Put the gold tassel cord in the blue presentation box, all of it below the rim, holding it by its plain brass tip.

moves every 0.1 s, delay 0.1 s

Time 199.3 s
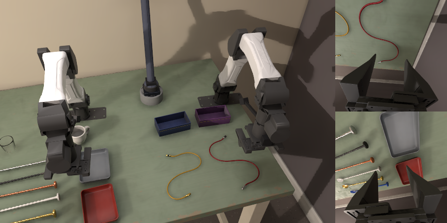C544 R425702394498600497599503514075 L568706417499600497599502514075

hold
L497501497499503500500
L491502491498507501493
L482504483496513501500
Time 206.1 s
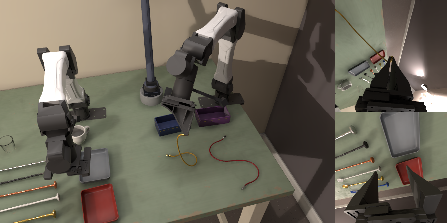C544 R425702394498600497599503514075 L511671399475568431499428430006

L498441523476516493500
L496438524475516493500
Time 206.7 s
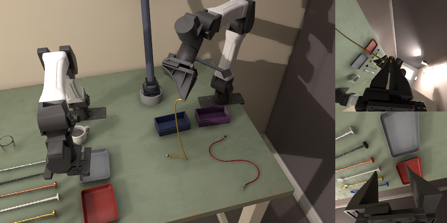C544 R425702394498600497599503514075 L508647411461546420481411458006

L487435530475519496500
L486430532475520497500
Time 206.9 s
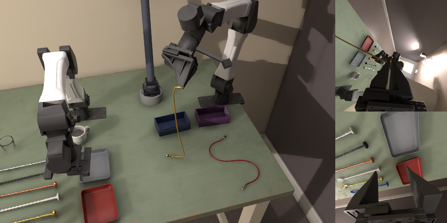C544 R425702394498600497599503514075 L507639415456539419477408468006

L485429536476521497500
L485427540477522497500
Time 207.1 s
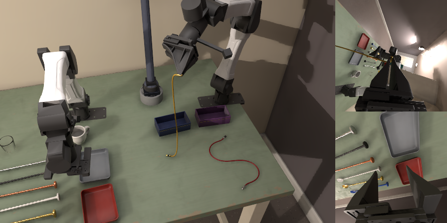C544 R425702394498600497599503514075 L506632420450532420473406479006

L485425544478523498500
L486428547480523498500
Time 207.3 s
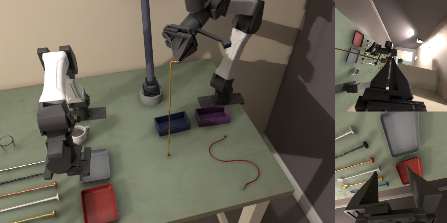C544 R425702394498600497599503514075 L503622425443525422471405491006

L486439548484522498500
L486452547488520498500
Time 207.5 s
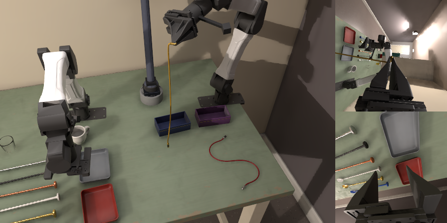C544 R425702394498600497599503514075 L501612431436517425472404503006

L484468547492519497500
L484482546496518496500
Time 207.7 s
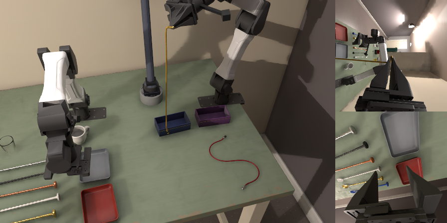C544 R425702394498600497599503514075 L499604437429511430473404512006

L485492545498517496500
L487497543499516497500
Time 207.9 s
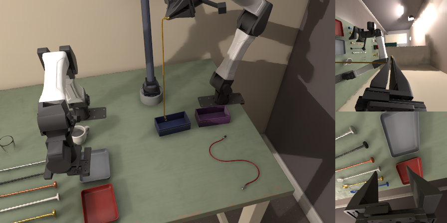C544 R425702394498600497599503514075 L496601444423511437473405516006

L490498539500514498500
L493497535499512499500
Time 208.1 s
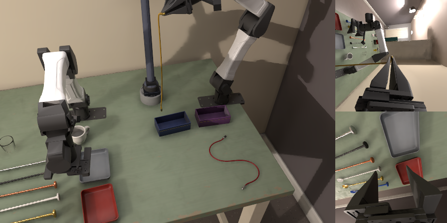C544 R425702394498600497599503514075 L493602450419512443473405518006

L496497527499509499500
L499496520499506499500
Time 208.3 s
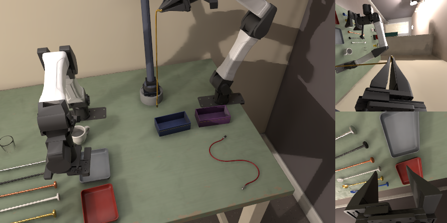C544 R425702394498600497599503514075 L491602455415513449474405520006

L502496513
L504496508
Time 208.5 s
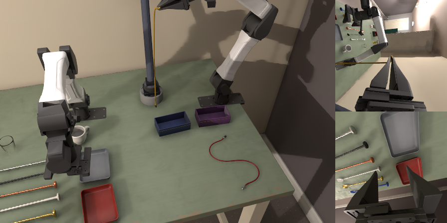C544 R425702394498600497599503514075 L490602457413513452474406521006

hold
hold
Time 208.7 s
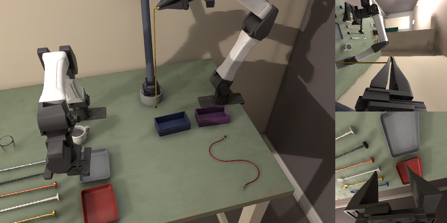C544 R425702394498600497599503514075 L490602458413514453474406521006

hold
hold
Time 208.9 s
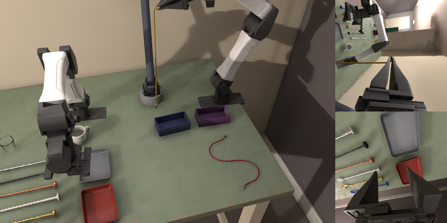C544 R425702394498600497599503514075 L490602458413514453474406521006

hold
hold
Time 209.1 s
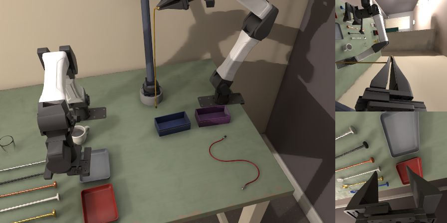C544 R425702394498600497599503514075 L490602458413514453474406521006

hold
hold
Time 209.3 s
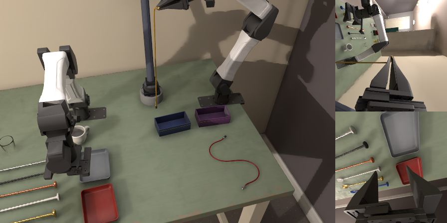C544 R425702394498600497599503514075 L490602458413514453474406521006

hold
hold
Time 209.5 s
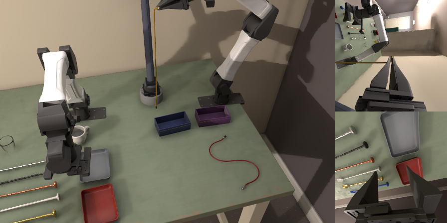C544 R425702394498600497599503514075 L490602458413514453474406521006

hold
hold
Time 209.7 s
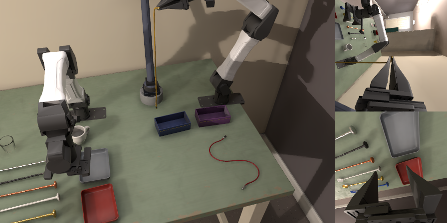C544 R425702394498600497599503514075 L490602458413514453474406521006

hold
hold
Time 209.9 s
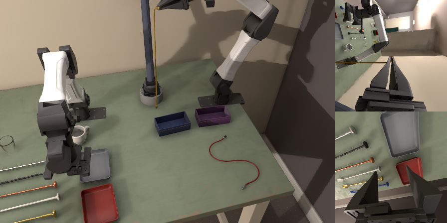C544 R425702394498600497599503514075 L490602458413514453474406521006

L510502496498496502500
L512510491498493502500
L508518495499495502500
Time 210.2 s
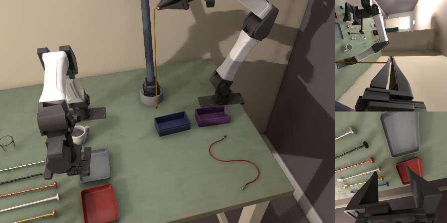C544 R425702394498600497599503514075 L490602458413514453474406521006

L502524499499498501500
L500522497499498500500
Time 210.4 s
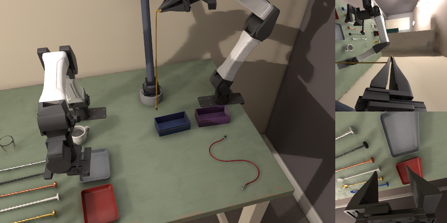C544 R425702394498600497599503514075 L492605458414514451473406520006

L503520492500496500500
L506519489500494500500
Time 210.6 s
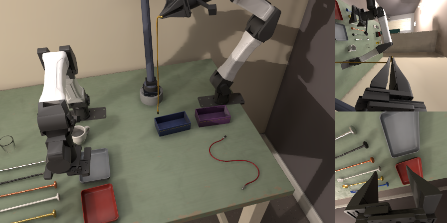C544 R425702394498600497599503514075 L492610458414516451471406520006

L509519489501494499500
L512523491502494498500
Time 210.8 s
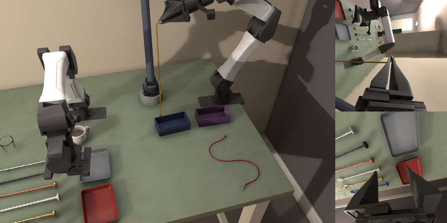C544 R425702394498600497599503514075 L492614457415518450470407519006

L517528493503494496500
L530531499504493495500
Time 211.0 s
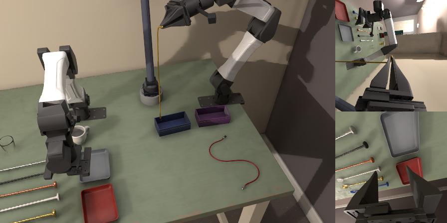C544 R425702394498600497599503514075 L493617456416520449468407517006

L545532505505491494500
L560531513506489494500
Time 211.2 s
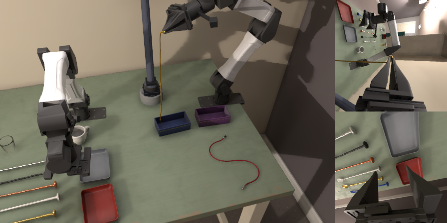C544 R425702394498600497599503514075 L495621455418522447466407516006

L571531517507486494500
L579532516507481495500
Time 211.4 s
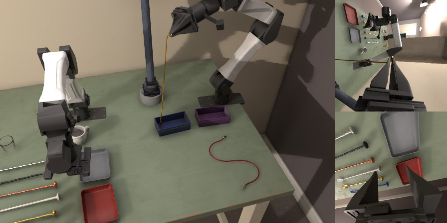C544 R425702394498600497599503514075 L502623455420523445465407513006

L581535512508475494500
L571536508509475494500
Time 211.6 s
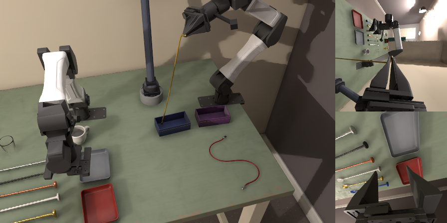C544 R425702394498600497599503514075 L513624457423522440465407510006

L557534506509478495500
L539531502509483495500
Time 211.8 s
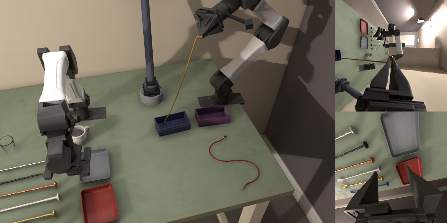C544 R425702394498600497599503514075 L525626458430523433466406505006

hold
hold
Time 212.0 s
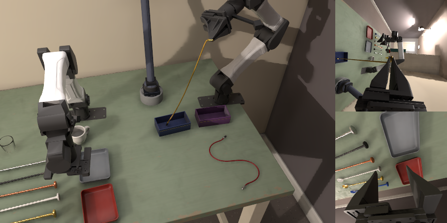C544 R425702394498600497599503514075 L533630458436525427465407499006

hold
hold
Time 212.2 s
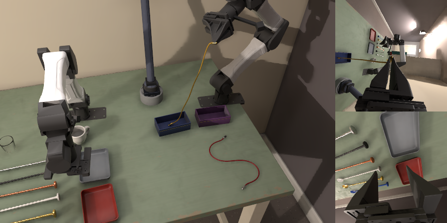C544 R425702394498600497599503514075 L535632458439528426464407495006

hold
hold
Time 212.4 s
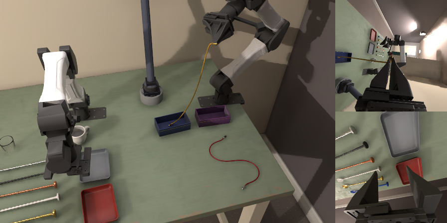C544 R425702394498600497599503514075 L535632458440528425465407494006

hold
hold
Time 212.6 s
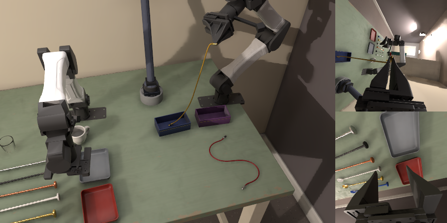C544 R425702394498600497599503514075 L535632458440528425466406493006

hold
hold
